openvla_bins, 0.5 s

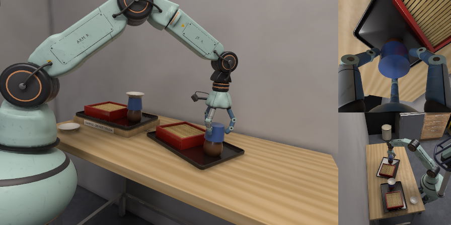R 176 64 789, -7 96 26, 60 -16 78, 74, tips 0 -45 146, 39 22 146, -39 23 146. Base. Camera 355, 8 -96 -25

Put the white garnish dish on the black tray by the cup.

94 60 120 128 128 128 190 128 115 128 140 135 128 117 134 128 128 128 128
